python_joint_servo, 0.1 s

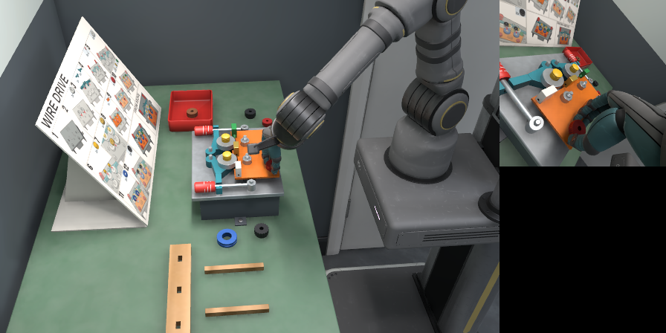R joints -23 10 6 114 -36 75 127, 400 72 924, 1 1 -100, 14 -99 -1, 18, tips 12 23 104, 20 53 105, 5 54 105. Torso joints 484. Base. Camera 507 832 1583, -6 -75 -66, -100 8 0
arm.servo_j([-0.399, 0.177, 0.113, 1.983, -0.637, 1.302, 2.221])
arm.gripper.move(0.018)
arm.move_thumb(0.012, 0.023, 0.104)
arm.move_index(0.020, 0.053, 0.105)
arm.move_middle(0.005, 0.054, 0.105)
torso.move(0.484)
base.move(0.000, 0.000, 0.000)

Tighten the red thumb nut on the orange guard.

arm.servo_j([-0.410, 0.390, 0.010, 1.696, -0.366, 1.602, 2.607])
arm.gripper.move(0.003)
arm.move_thumb(0.017, 0.046, 0.095)
arm.move_index(0.018, 0.041, 0.101)
arm.move_middle(0.005, 0.044, 0.101)
